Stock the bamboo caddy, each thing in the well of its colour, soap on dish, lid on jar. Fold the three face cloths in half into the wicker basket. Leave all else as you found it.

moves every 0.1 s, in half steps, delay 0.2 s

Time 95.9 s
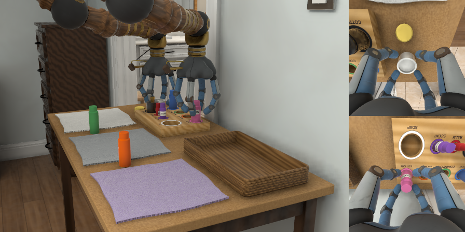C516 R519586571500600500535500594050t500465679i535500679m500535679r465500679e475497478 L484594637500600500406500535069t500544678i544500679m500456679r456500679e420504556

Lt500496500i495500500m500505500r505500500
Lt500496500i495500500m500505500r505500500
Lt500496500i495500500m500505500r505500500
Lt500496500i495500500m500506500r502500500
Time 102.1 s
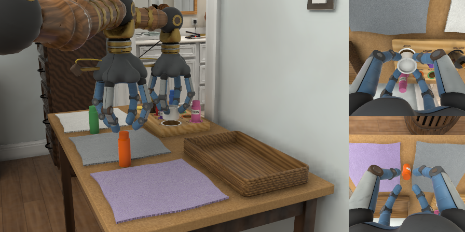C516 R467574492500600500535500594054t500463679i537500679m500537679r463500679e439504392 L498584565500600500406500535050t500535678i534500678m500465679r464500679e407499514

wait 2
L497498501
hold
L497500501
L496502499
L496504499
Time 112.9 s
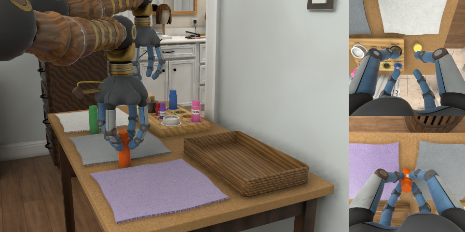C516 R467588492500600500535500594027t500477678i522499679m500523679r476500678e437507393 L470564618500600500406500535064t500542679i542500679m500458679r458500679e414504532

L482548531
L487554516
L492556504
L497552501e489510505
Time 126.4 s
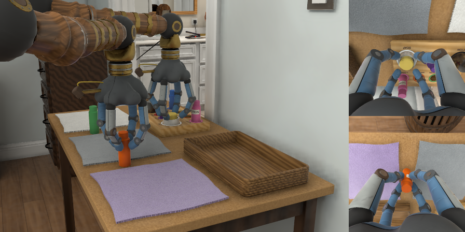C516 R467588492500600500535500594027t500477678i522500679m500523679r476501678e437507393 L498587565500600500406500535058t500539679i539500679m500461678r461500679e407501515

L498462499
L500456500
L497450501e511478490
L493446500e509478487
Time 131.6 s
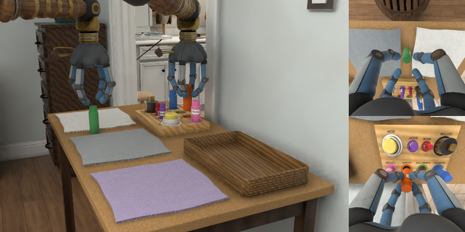C516 R512576585500600500535500594027t500477678i522500679m500523679r477501679e478488488 L433574561500600500406500535053t500537679i537500678m500464679r464500679e369492480

hold
hold
R497498501
hold
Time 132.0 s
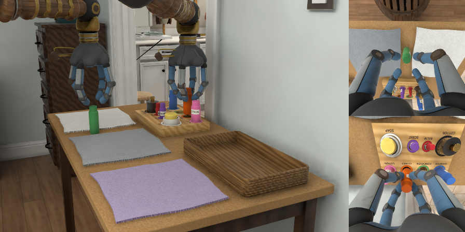C516 R513578585500600500535500594027t500477678i522500679m500523679r477501679e477489489 L433574561500600500406500535053t500537679i537500678m500464679r464500679e369492480

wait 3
R497500501
hold
R498502499
R498506499
R497508501
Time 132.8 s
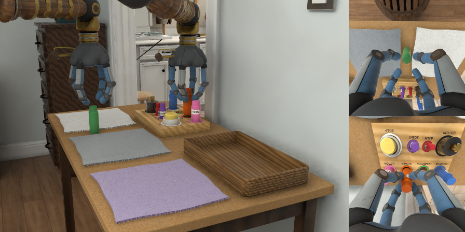C516 R513578585500600500535500594027t500477678i522500679m500523679r477501679e477489489 L433574561500600500406500535053t500537679i537500678m500464679r464500679e369492480

R496508502
R497508501
R497508501t499508496m499484491
R497508501
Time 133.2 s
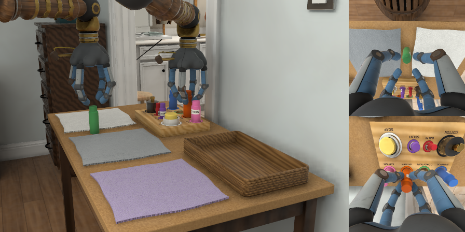C516 R513581585500600500534500594027t500477678i522500679m500523679r477501679e476490489 L433574561500600500406500535053t500537679i537500678m500464679r464500679e369492480

R497508501
R498508499
R498506499
R497506501
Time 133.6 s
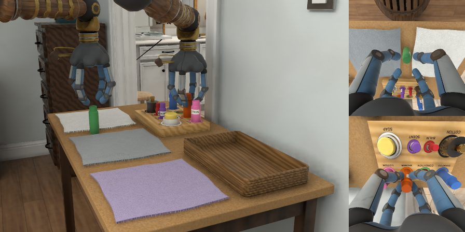C516 R513583585500600500535500594027t500477678i522500679m500523679r477500679e476491490 L433574561500600500406500535053t500537679i537500678m500464679r464500679e369492480

R497508501
R497508501
R497506501
R497506501
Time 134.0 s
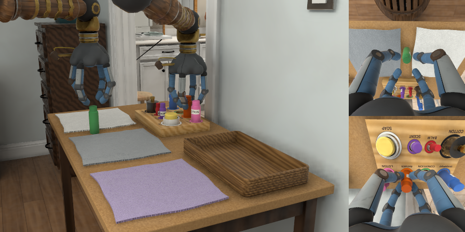C516 R513585585500600500535500594027t500477678i522500679m500523679r477500679e475492490 L433574561500600500406500535053t500537679i537500678m500464679r464500679e369492480

R497504501
R497498501
hold
R497498501
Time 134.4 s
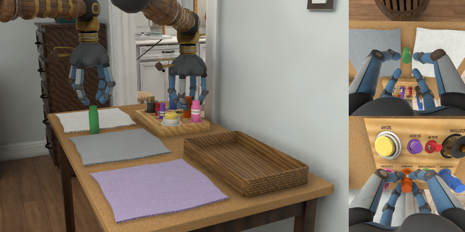C516 R513586585500600500535500594027t500477678i522500679m500523678r477500679e475492491 L433574561500600500406500535053t500537679i537500678m500464679r464500679e369492480

hold
hold
hold
Rt499506497i489501494m500487494r512500494
Rt500502499i496501498m500495498r505500498 L497500501
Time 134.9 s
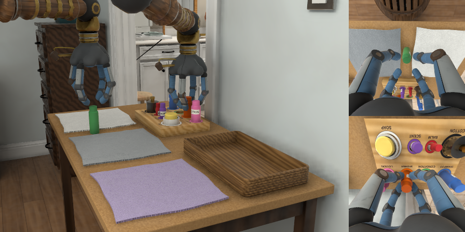C516 R513586585500600500535500594027t500477678i522500679m500523679r477500679e475492491 L433574561500600500406500535053t500537679i537500678m500464679r464500679e369492480

Rt500499500i501500500m500501500r499500500 L497504501
Rt500499500i501500500m500501500r499500500 L497506501
Rt500498500i501500500m500502500r498500500 L497508501
Rt500498500i502500500m500502500r498500500 L497510501
Rt500495500i506500500m500506500r495500500 L497510501
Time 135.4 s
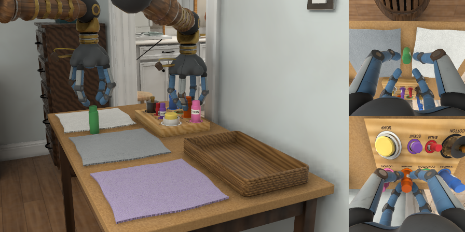C516 R513586585500600500535500594031t500475679i524500679m500525679r475500679e475492491 L433575561500600500406500535053t500537679i537500678m500464679r464500679e369493480

Rt500492500i510500500m500509500r491500500 L496510502
L496512502
Rt500495500 L497512501
L497510501
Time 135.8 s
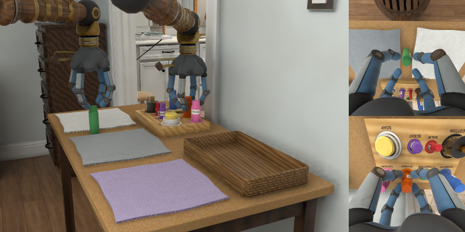C516 R513586585500600500535500594045t500467678i532500679m500532679r467500679e475492491 L433578561500600500406500535053t500537679i537500678m500464679r464500679e369494480

Rm500501500 L497510501
L497510501
L497510501
L497510501
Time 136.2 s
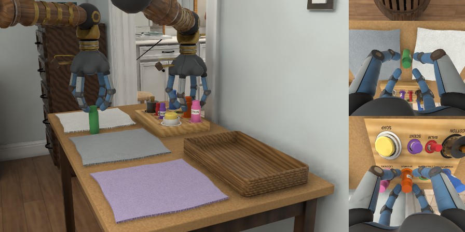C516 R513586585500600500535500594050t500465679i534500679m500534679r465500679e475492491 L433580561500600500406500535053t500537679i537500678m500464679r464500679e368495481

L497510501
L497510501
L497510501e509496501
L497510501e513492499
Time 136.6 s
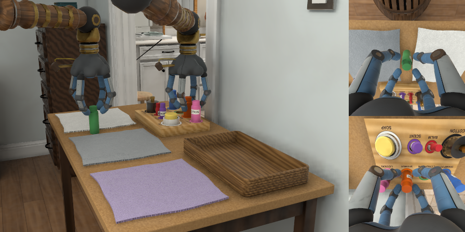C516 R513586585500600500535500594050t500465679i535500679m500534679r465500679e475492491 L433583561500600500406500535053t500537679i537500678m500464679r464500679e368495481

L497510501e513492499
L497510501e514492500
L497510501e514490500
L497510501e514490500
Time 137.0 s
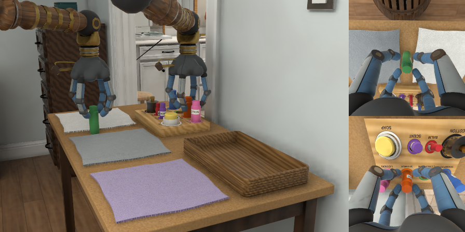C516 R513586585500600500535500594050t500465679i535500679m500534679r465500679e475492491 L433585561500600500406500535053t500537679i537500678m500464679r464500679e370493481

L497508501e512494500
L497504501
L497502501
hold
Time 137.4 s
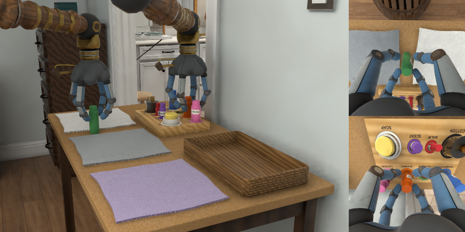C516 R513586585500600500535500594050t500465679i535500679m500534679r465500679e475492491 L433587561500600500406500535053t500537679i537500678m500464679r464500679e372492480

hold
Lm500501500
Lt500496500i496500500m500505500r504500500
hold
Lt500496500i496500500m500505500r504500500
Lt500496500i496500500m500505500r504500500
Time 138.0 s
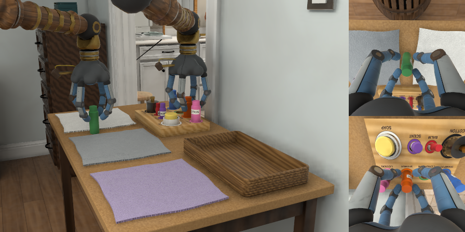C516 R513586585500600500535500594050t500465679i535500679m500534679r465500679e475492491 L433588561500600500406500535049t500535679i535500679m500466679r465500679e372492480

Lt500496500i496500500m500505500r504500500
Lt500496500i496500500m500505500r504500500
Lt500496500i495500500m500505500r505500500
Lt500496500i496500500m500505500r505500500
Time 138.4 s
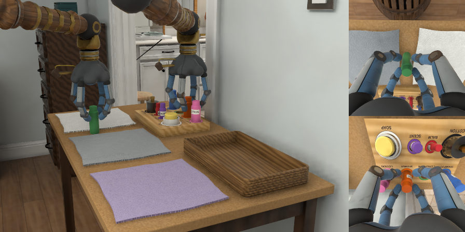C516 R513586585500600500535500594050t500465679i535500679m500534679r465500679e475492491 L433588561500600500406500535038t500530679i531500679m500472679r470500679e372492480

Lt500496500i495500500m500505500r505500500
Lt500496500i495500500m500505500r505500500
Lt500498500i495500500m500501500r505500500
Lt500501500i495500500r500500499
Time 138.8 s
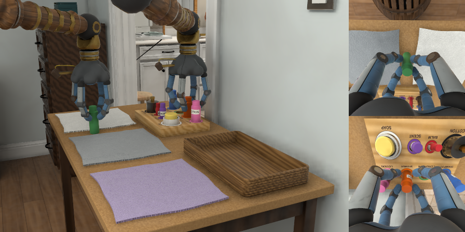C516 R513586585500600500535500594050t500465679i535500679m500534679r465500679e475492491 L433588561500600500406500535030t500525679i526500679m500476679r475500679e372492480

Lt500497499i496500498m500506497r505500498
Lt500493497i491500495m500513494r510500495
Lt500491496i489500494m500515493r514500494
Li491500495m500512494r511500494
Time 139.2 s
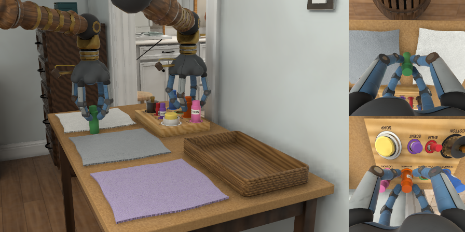C516 R513586585500600500535500594050t500465679i535500679m500534679r465500679e475492491 L433587561500600500406500535029t500525679i523500679m500477679r475500679e372492480

hold
hold
L497498501r510500495
hold
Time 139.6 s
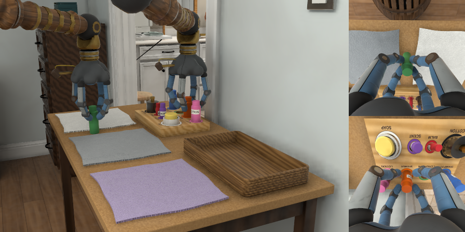C516 R513586585500600500535500594050t500465679i535500679m500534679r465500679e475492491 L433588561500600500406500535027t500524679i523500678m500478679r476500678e372492480

hold
R497496501
R497492501
R497486501
R497478501
R498468499
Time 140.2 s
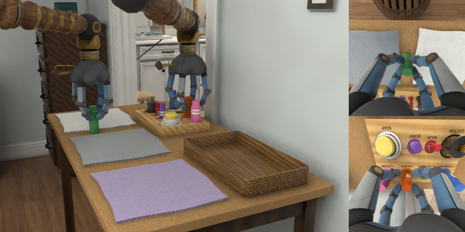C516 R513584585500600500535500594050t500465679i535500679m500534679r465500679e475491490 L433587561500600500406500535027t500524679i523500678m500478679r476500678e372492480

R497460501
R497452501
R497446501
R497438498
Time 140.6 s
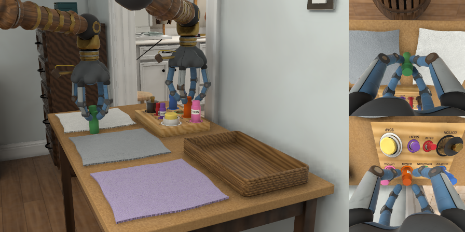C516 R513576585500600500535500594050t500465679i535500679m500534679r465500679e477489488 L433588561500600500406500535027t500524679i523500678m500478679r476500678e372492480

R494434494e519474489
R490436479e519478474
R485444461e516490458
R479462445499504502500e510504444
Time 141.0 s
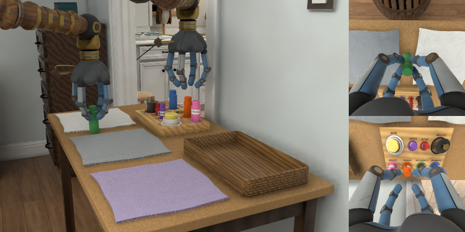C516 R512563583501600500535499594050t500465679i535500679m500534679r465500679e481485483 L433587561500600500406500535027t500524679i523500678m500478679r476500678e372492480

R475480433499510502500e504516436
R474494430499512502500e496522433 Lm499511495
R472500429499514502500e491524434
R472500429499514502500 L496498502
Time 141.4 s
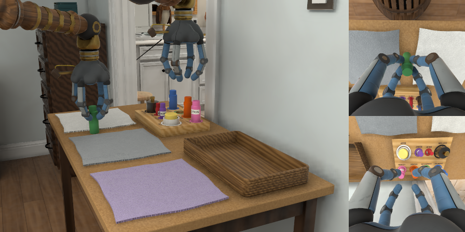C516 R507557569501600501540499592050t500465679i535500679m500534679r465500679e482488468 L433587561500600500406500535027t500524679i523500678m500478679r476500678e372492480

R472502429497514501500 L496494502
R472502429497514501500 L497490501
R472500429499514502500 L498484499
R473500428499514502500e481520435 L497476501
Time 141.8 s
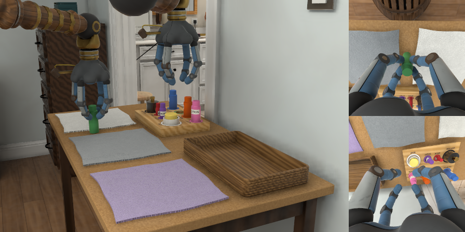C516 R502557553501600501550499587050t500465679i535500679m500534679r465500679e478494452 L433586561500600500406500535027t500524679i523500678m500478679r476500678e372492480

R473500428498514503500 L499470502
R472500429498514503500 L499464502t500491496i489499495m499512494r511500495
R472500429499514502500 L497458501t500490495i488499494m499514493r513500494
R472502429497514501500e475506436 L497452501i486499492m499515492r515500493
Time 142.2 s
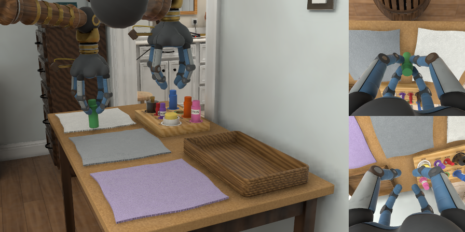C516 R497557537500600501559499581050t500465679i535500679m500534679r465500679e473499437 L433580561500600500406500535027t500524679i523500678m500478679r476500679e372490479

R474500430497514501500e488480430 L499448502t500490495i487500493
R475498429499514502500e484482430 L501442503
R473500428499514502500e470500433 L504440505
R472500429499514502500e462508437 L512442510
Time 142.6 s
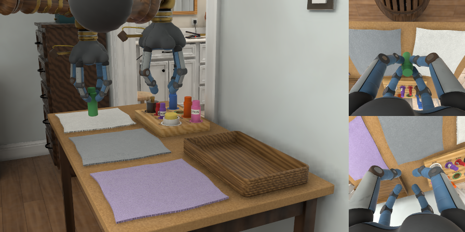C516 R492557521501600501567499574050t500465679i535500679m500534679r465500679e467498421 L433569561500600500406500535026t500524679i522500678m500478679r476500679e373485477

R473498432499514502500e472488436 L523446515
R476498434497514501500e482468433 L538460522
R478498435497514501500e476476439 L549474527
R479500441499512502500e466492446 L553486532
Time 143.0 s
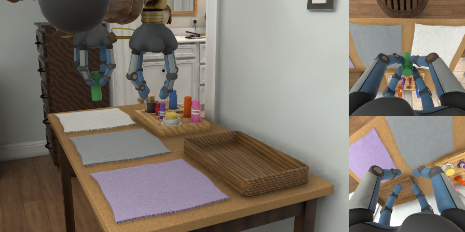C516 R486557506501600500575499566050t500465679i535500679m500534679r465500679e460496406 L439558564500600500406500535026t500524679i522500678m500478679r476500679e381481478

R479500448499510502500 L555494533
R479498455499508502500 L554498531e553496532
R484498463499508502500 L554498531e550494533
R488498471499506502500 L556498532e548498536
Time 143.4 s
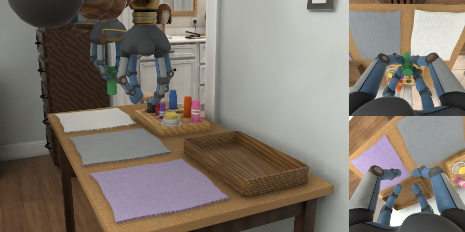C516 R482557494501600500580499560050t500465679i535500679m500534679r465500679e452495394 L452556571499600500406499535026t500524679i522500678m500478679r476500679e393481486

R491498477499504502500 L556498532501500498500e545498537
R493498488 L556498532e545496537
R494498494 L556498532e545494537
L554500531e544494538
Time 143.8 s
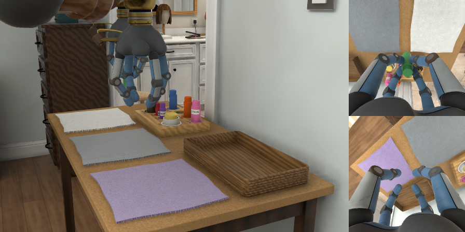C516 R481557489500600500582500557050t500465679i535500679m500534679r465500679e448495390 L465556578499600500406499535026t500524679i522500678m500478679r476500679e404480494

L554498531e542494542
L553498532e541494544
L553498532e540494545
L554498531e540492545
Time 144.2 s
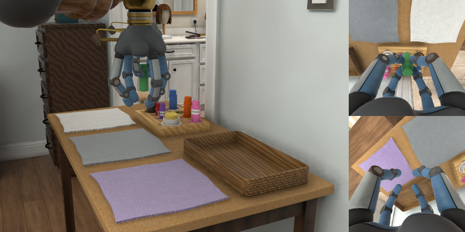C516 R480557488500600500582500557050t500465679i535500679m500534679r465500679e448495390 L478556584499600500406499535026t500524679i522500678m500478679r476500679e413479503

L556498532e539492547
L556498532e538492549
L554498531e536490550
L554502531e534490554
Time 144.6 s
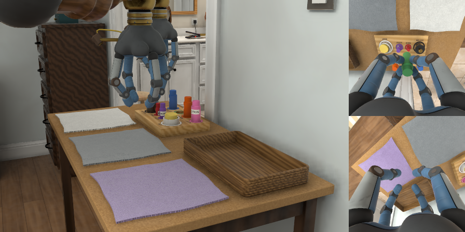C516 R480557488499600500582500557050t500465679i535500679m500534679r465500679e448495390 L490556591499600500406499535026t500524679i522500678m500478679r476500679e422477513

L552508530e531492554
L545522527
L536534521t499489494i488501494m500515493r515499492
L522544514
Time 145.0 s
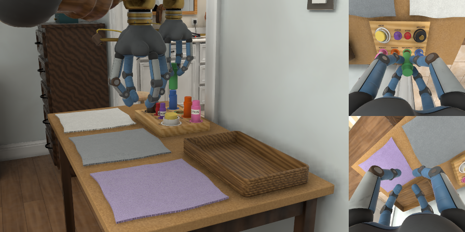C516 R480557488499600500582500557050t500465679i535500679m500534679r465500679e448495390 L503559598499600500406499535026t500524679i522500678m500478679r476500679e429475525

L510548507
L499546502
L496542499
L497536501e498512513
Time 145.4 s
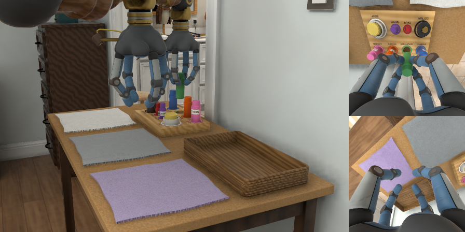C516 R480557488499600500582500557050t500465679i535500679m500534679r465500679e448495390 L506569600499600500406499535026t500523678i523500678m500478679r477500679e429480531

L497530501e501508513
L497520501
L496514502
L497508501
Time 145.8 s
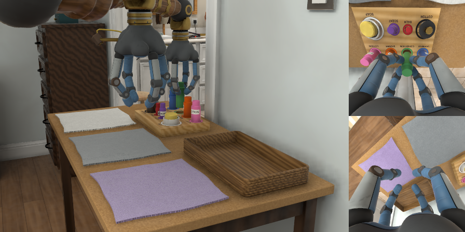C516 R480557488499600500582500557050t500465679i535500679m500534679r465500679e448495390 L506576599500600500406500535026t500523678i523500678m500478679r477500679e429482533

R497498501 L497504501
hold
hold
hold
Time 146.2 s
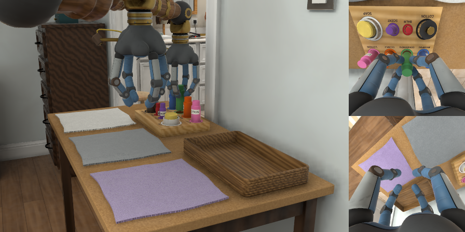C516 R480557488499600500582500557050t500465679i535500679m500534679r465500679e448495390 L506578600500600500406500535026t500523678i523500678m500478679r477500679e429483533

hold
L497498501t499490495m499516492
L497500501
L497504501
L497506501
L497506501
L496508499
L496508499
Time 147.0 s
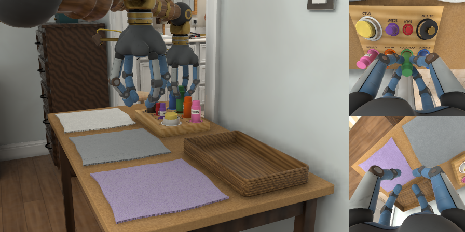C516 R480557488499600500582500557050t500465679i535500679m500534679r465500679e448495390 L506579599500600500406500535026t500523678i523500678m500478679r477500679e428484534

L497508501
L496508502
L496508502
L497508501
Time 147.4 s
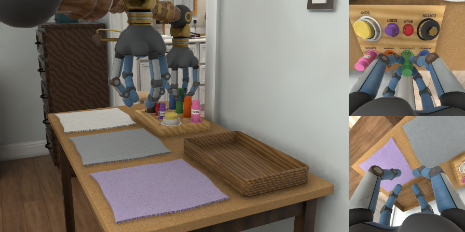C516 R480557488499600500582500557050t500465679i535500679m500534679r465500679e448495390 L506581599500600500406500535026t500523678i523500678m500478679r477500679e428485535

L498508499
L497508501
L497508501
L497508501
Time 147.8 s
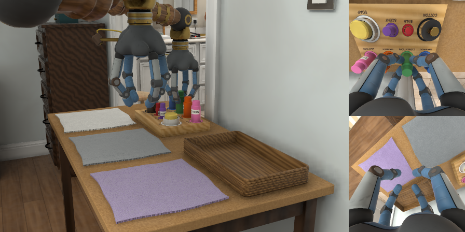C516 R480557488499600500582500557050t500465679i535500679m500534679r465500679e448495390 L506584599500600500406500535026t500523678i523500678m500478679r477500679e428486536

L497508501
L497506501
L497498501
hold
